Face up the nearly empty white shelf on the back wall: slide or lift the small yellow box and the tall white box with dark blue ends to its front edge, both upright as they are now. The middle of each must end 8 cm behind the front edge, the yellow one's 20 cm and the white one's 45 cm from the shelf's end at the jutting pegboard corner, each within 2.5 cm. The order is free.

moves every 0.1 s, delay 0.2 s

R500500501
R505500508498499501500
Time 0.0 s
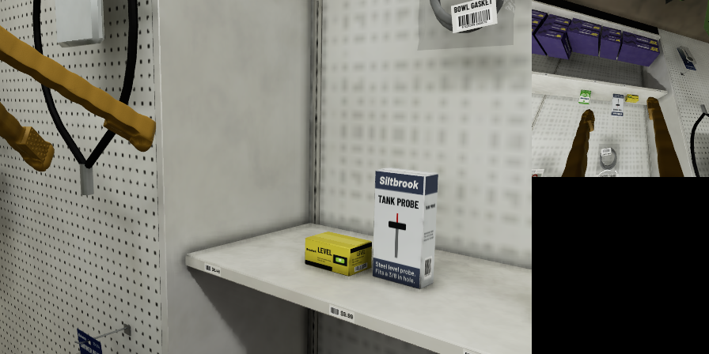C509 R465510368544559568411521540096e348419422

R512502517496497502500
R518503527493496503500
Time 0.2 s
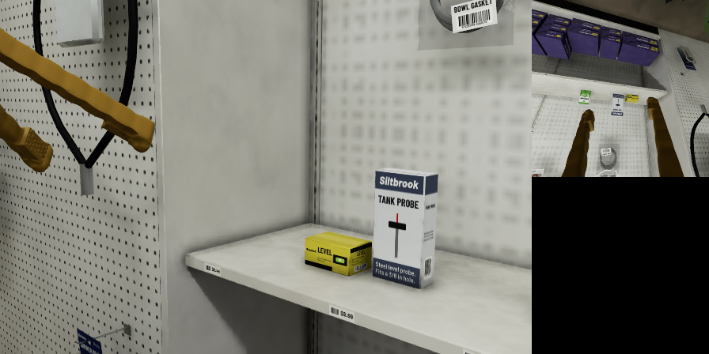C509 R465510368544559568411520540096e348419422

R524505532490495504500
R528506538488494503500
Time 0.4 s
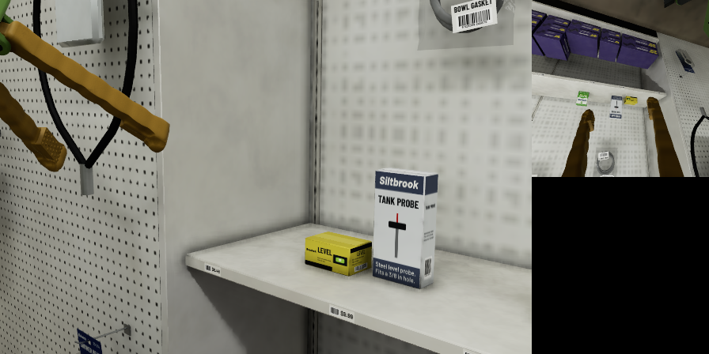C509 R469511374540564566409520536096e347419423

R532507541486494502500
R534506543484493501500
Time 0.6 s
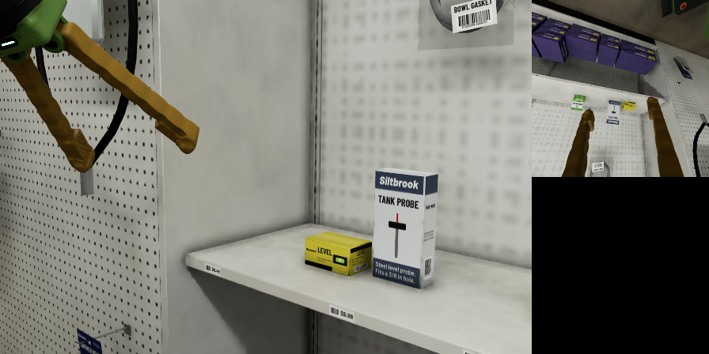C509 R475512381535570562407520530096e346419422

R535505543483493499500
R536504542483493497500
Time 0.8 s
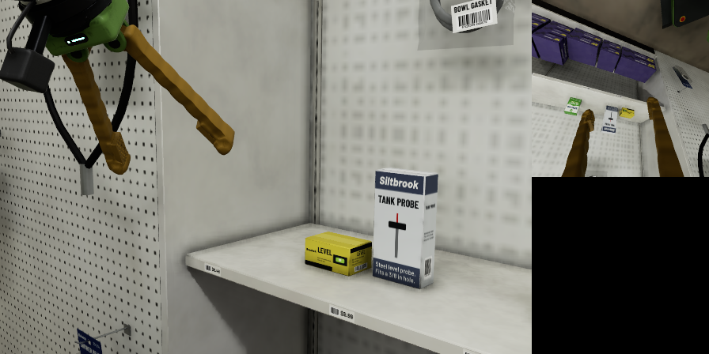C509 R480514388532576557405522524096e346419422

R536502542483494496500
R536501542484493494500
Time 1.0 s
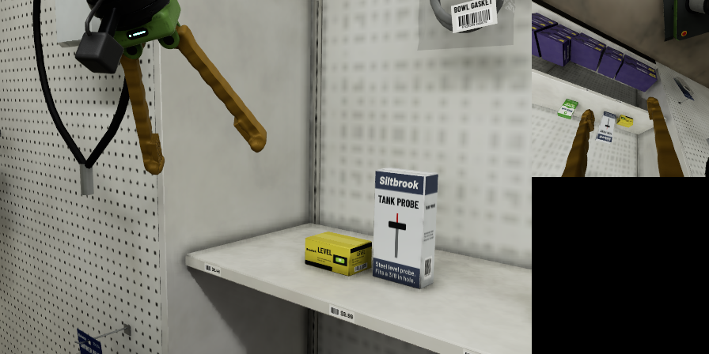C509 R489515399529584546404526514096e346419421

R537500542484492493500
R536498542485492492500
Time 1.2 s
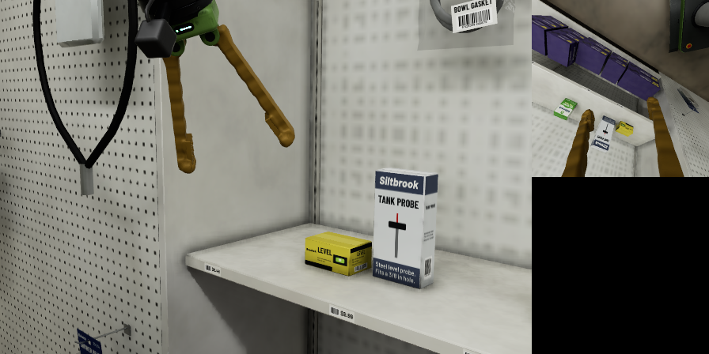C509 R495515405529587539404529508096e346419420

R535496544486492492500
R534496545486492492500
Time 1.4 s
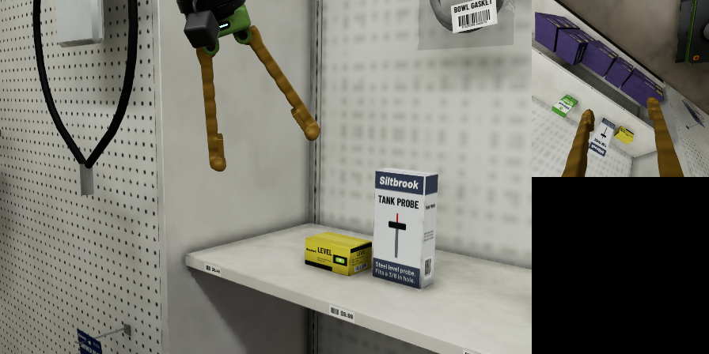C509 R503515414531590530406533498096e349419419

R533495545486491492500
R531495546487491492500
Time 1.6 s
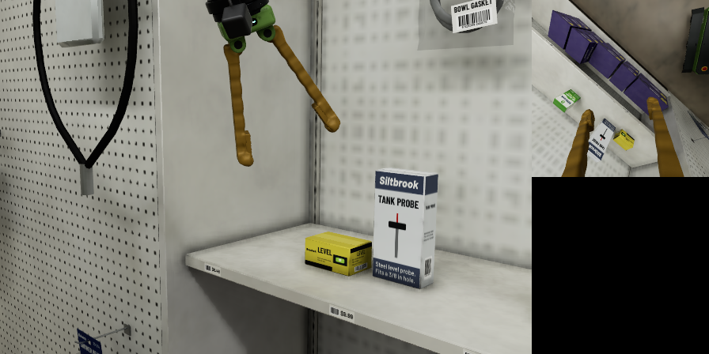C509 R510514423534591523408538489096e352418419

R529496547488490493500
R529498548488490494500
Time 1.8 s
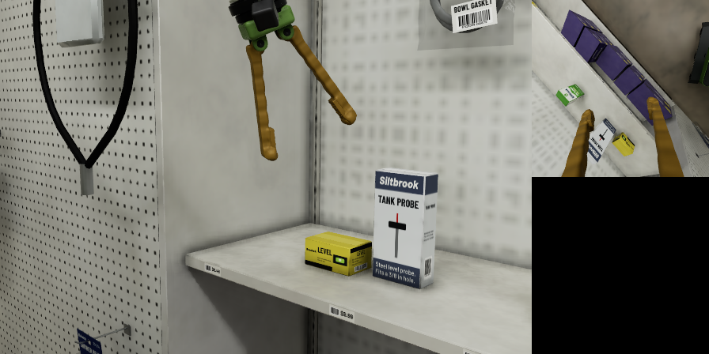C509 R518513435539591514412541476096e358419419

R527499550488490495500
R525501550487491496500
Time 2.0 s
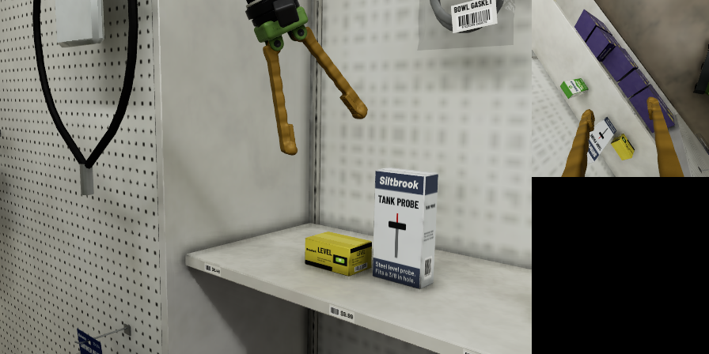C509 R523512442541591510415542468096e361419420

R523503550487491498500
R523505550486492500500
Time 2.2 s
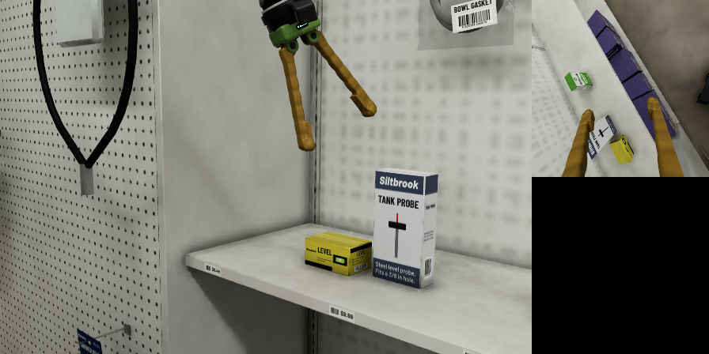C509 R529512453544590504419541458096e367420422

R522507549485493502500
R521509548484495504500
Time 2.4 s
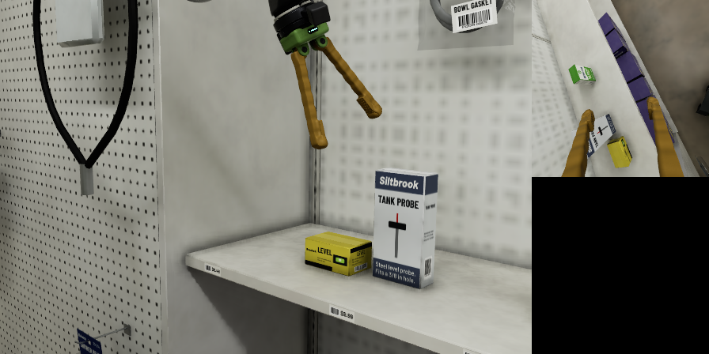C509 R534513463544590498422537449096e374421426

R521510546484497505500
R522510543484498506500
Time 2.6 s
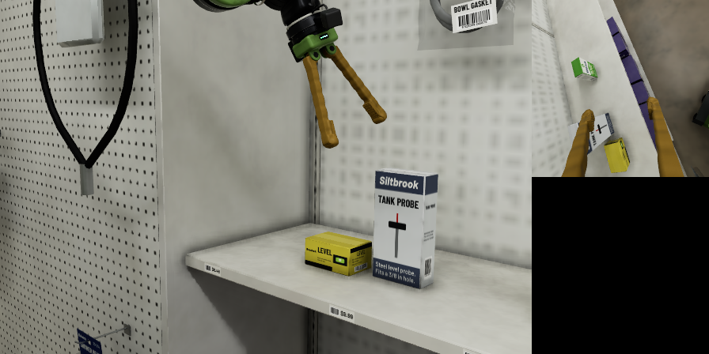C509 R539515477542590486424526440096e388425434

R521508537486499506500
R522506532489500505500
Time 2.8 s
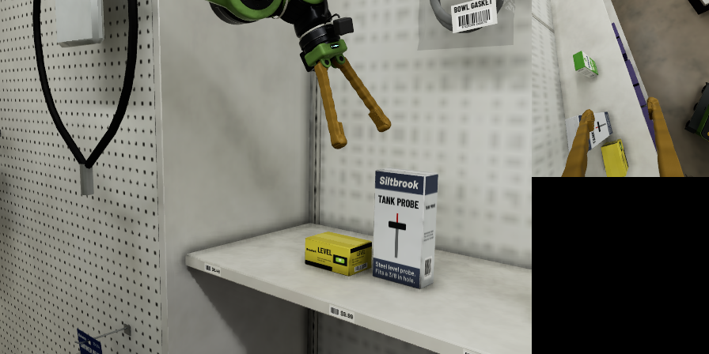C509 R544518490538589475424514436096e397430442

R523502524492500504500
R523505536495499503500
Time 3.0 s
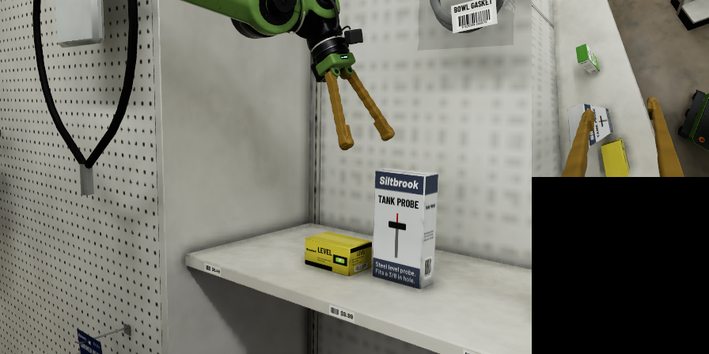C509 R549520499534588466424505435096e406435448

R524510551497497501500
R522511550
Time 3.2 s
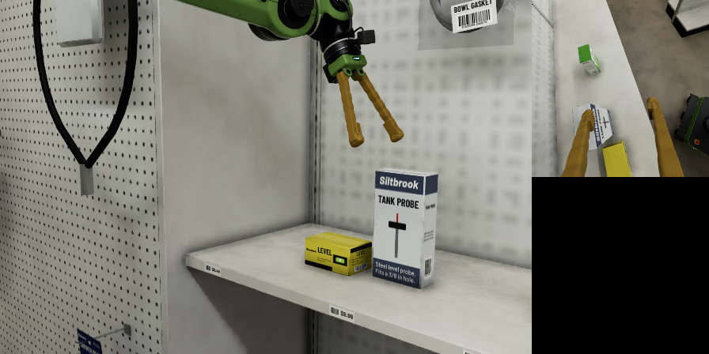C509 R554521505532587463424500435096e414442456

R519509538500497499500
R515504521
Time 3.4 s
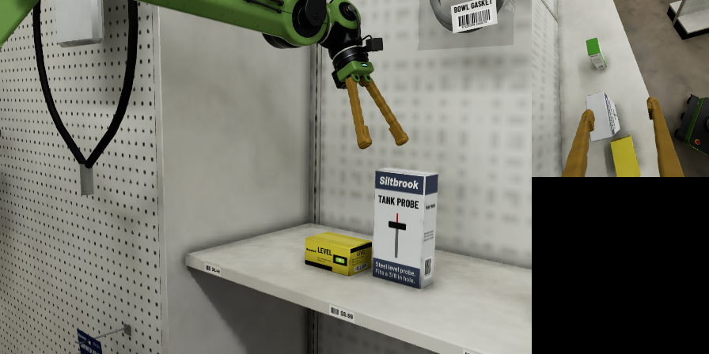C509 R558523515532587462425499434096e418446459

R511503517501498499500
R507504515
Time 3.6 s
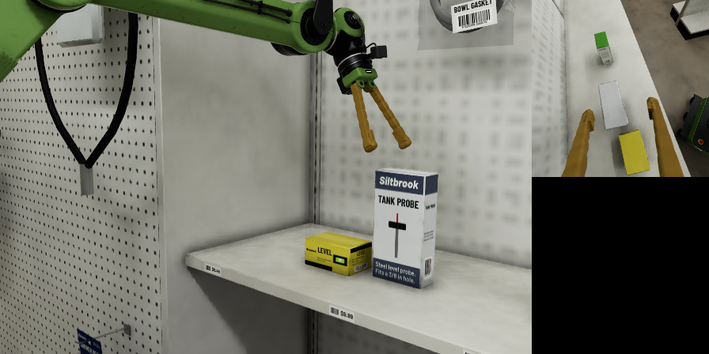C509 R563525522533587463426499432096e424454466

R503501504501499500500
hold
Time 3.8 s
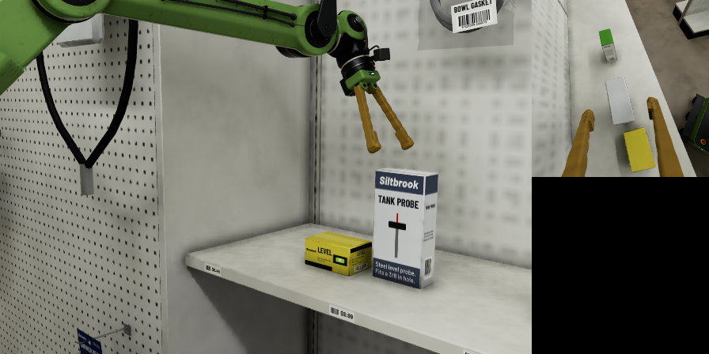C509 R564526527534586463427499432096e426456468

hold
hold
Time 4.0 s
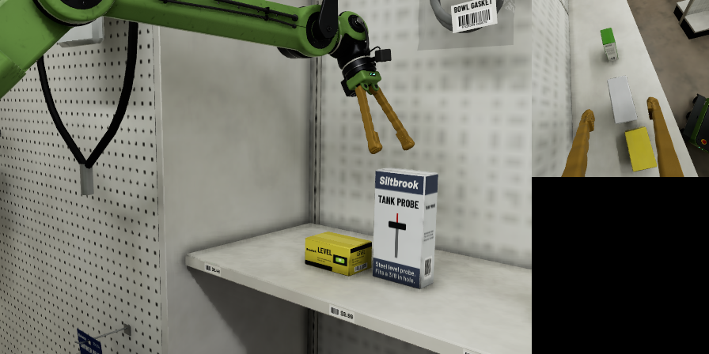C509 R564526527534587464427499431096e426456468

hold
hold
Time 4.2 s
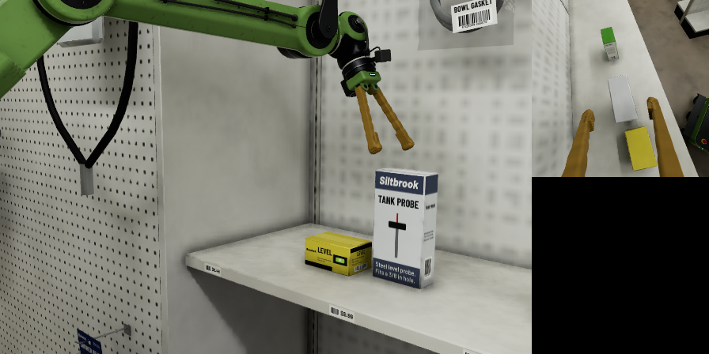C509 R564526527534587464427500431096e426456468

R500499497
R500498497
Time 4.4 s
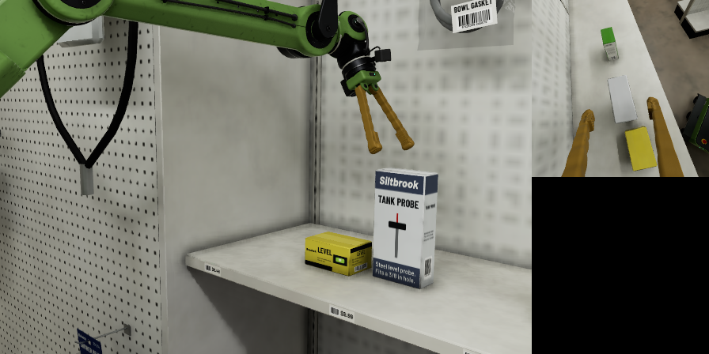C509 R564526527534587464427500431096e426456468

hold
hold
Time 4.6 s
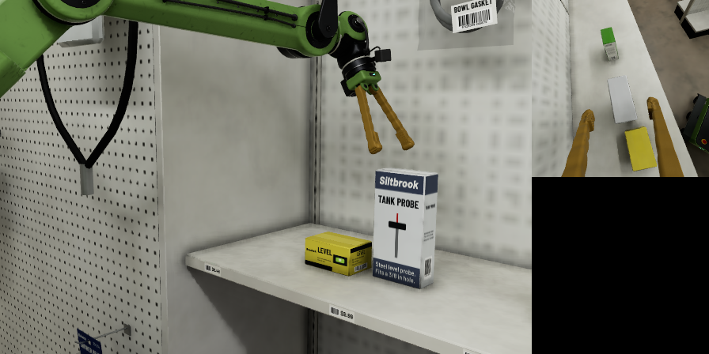C509 R564526526534587464427500431096e426456468

hold
R504505492500499500500
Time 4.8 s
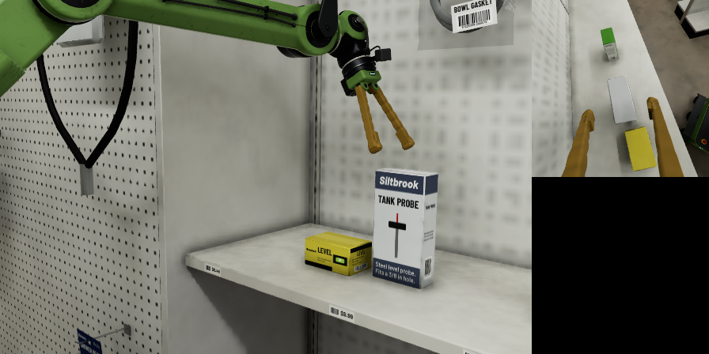C509 R564526527534587464427500431096e426456468

R507513487500498500496
R510521484
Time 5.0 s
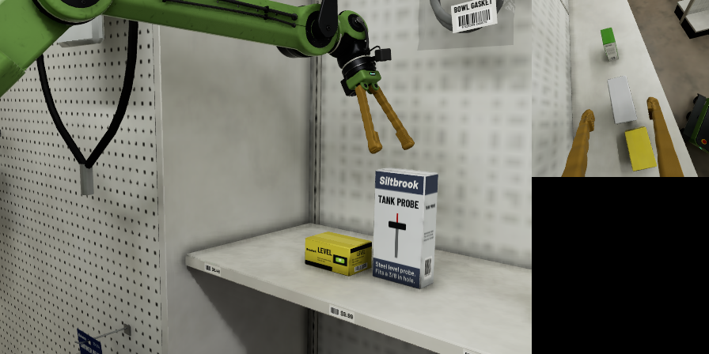C509 R565527526534587464428500431096e426456467

R511525485501500500491
R512527487
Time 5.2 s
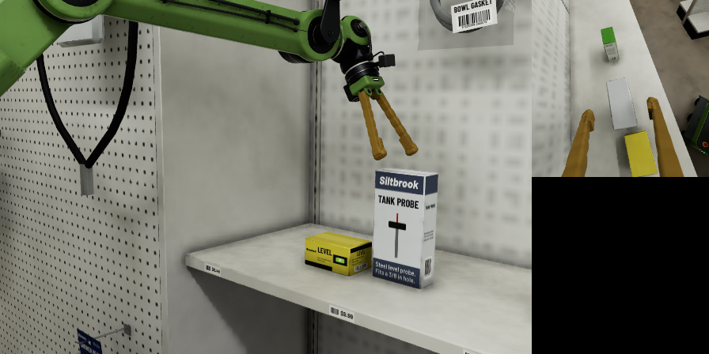C509 R567531522535587464429500430096e427456466

R511526488500500500493
R509522490
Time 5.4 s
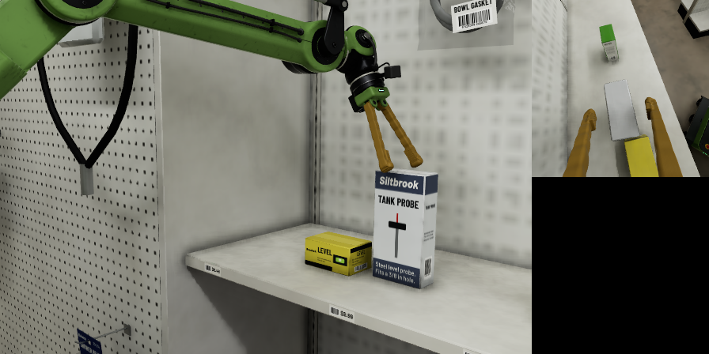C509 R569537520534587465428500430087e429457466

R508518491500500500495
R506513492
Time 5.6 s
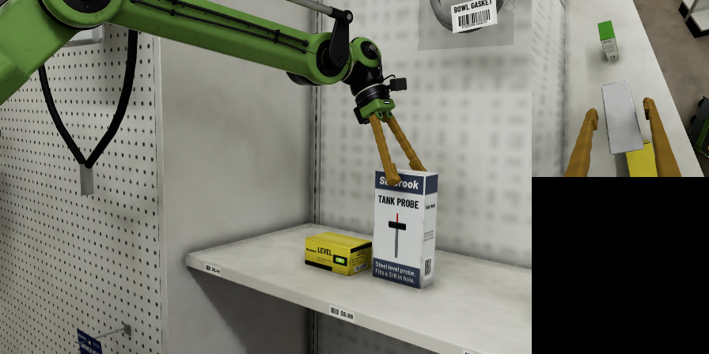C509 R571541518535587465428500430083e430458465

R504510495
hold
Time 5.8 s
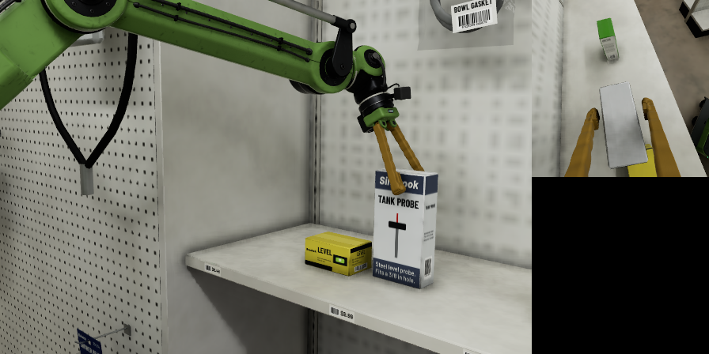C509 R573545517535587465428500430078e431459465

R500500498
R500499498500500500472
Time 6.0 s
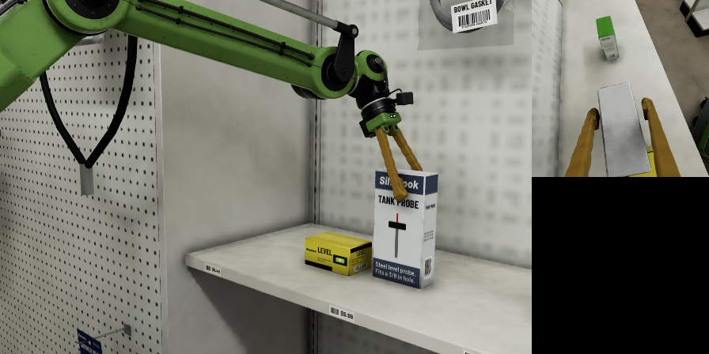C509 R573547516535587465428500430078e432460465

hold
hold
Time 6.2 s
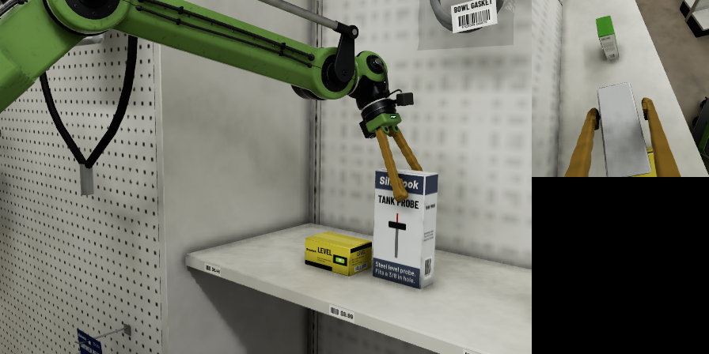C509 R573547516535587465428500430074e432460465

hold
hold
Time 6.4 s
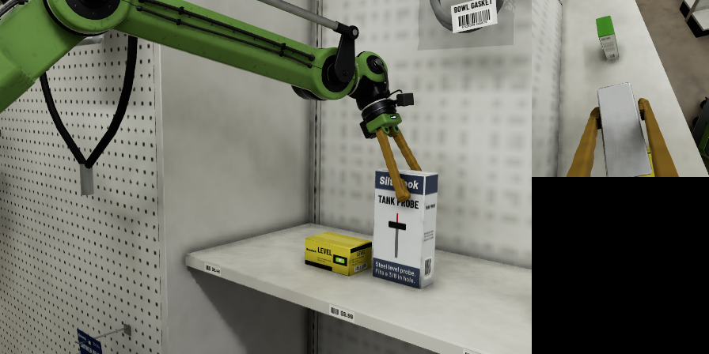C509 R573547516535587465428500430058e432460465

hold
R500498499
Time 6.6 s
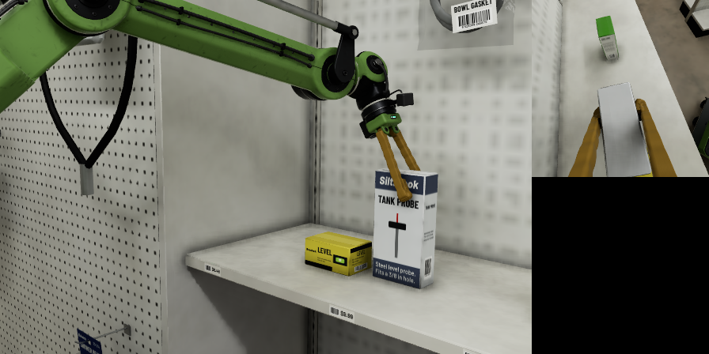C509 R573547516535587464428500430054e432460465

R500495499
R499492499
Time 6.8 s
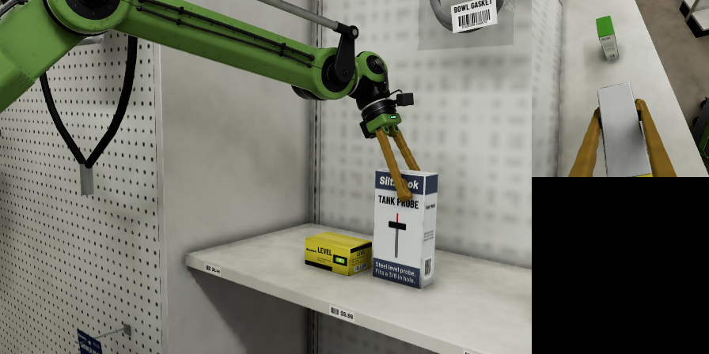C509 R573547516535587464428500430054e432460465

R499491498
R500491498
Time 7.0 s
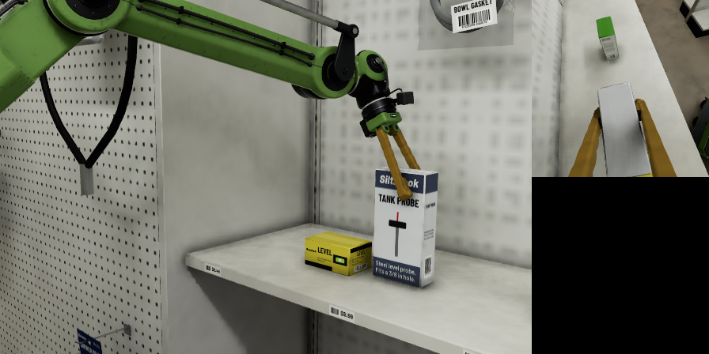C509 R573545516535587464428500430054e432460465

R501493499
R500496499
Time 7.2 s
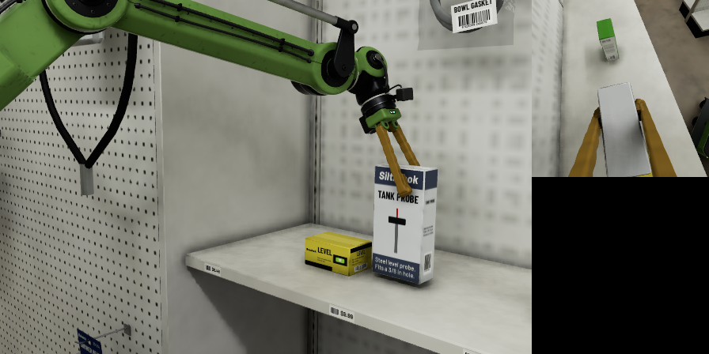C509 R573544516535587465428500430054e432460465

hold
hold
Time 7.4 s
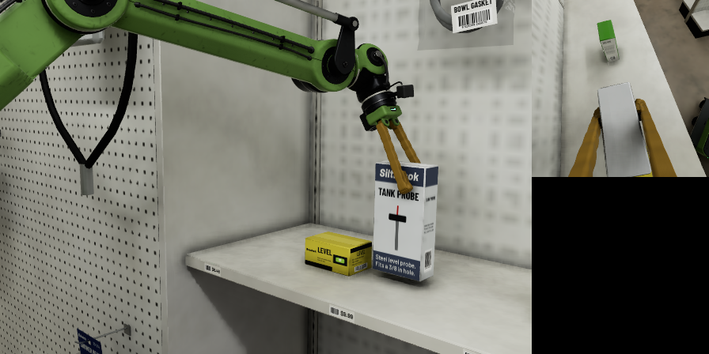C509 R573543516535587464428500430054e431460465

R493499494
R485499489
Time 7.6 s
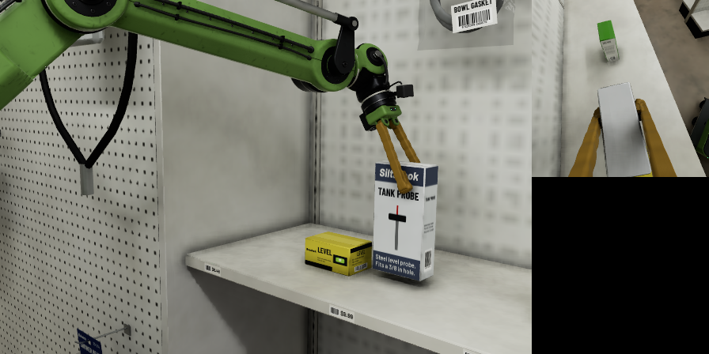C509 R573543516535587464428500430054e431459465

R478498484
R475498482
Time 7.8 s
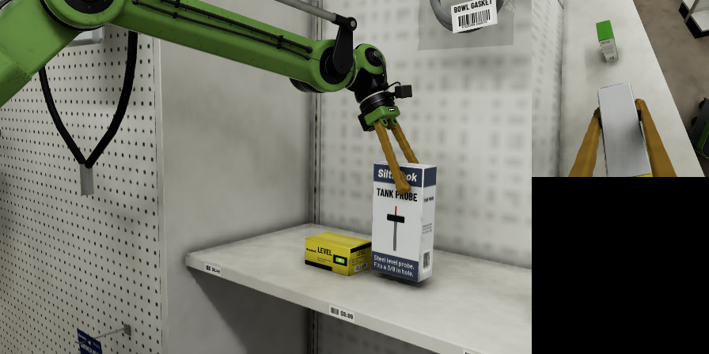C509 R571543515535587464428500430054e431458464

R472498479
R470498477500500501500
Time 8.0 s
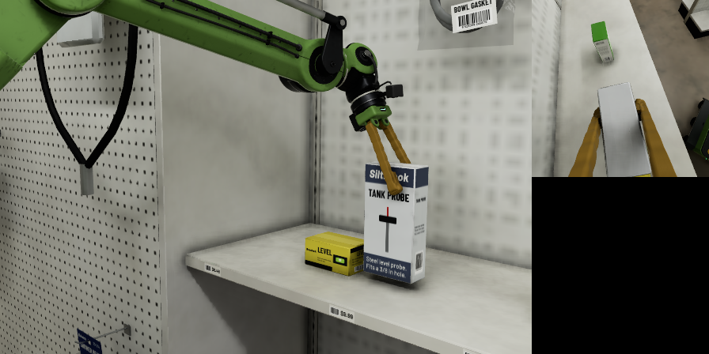C509 R565543511535587465429501430054e424451461

R473499478500499501500
R477501481
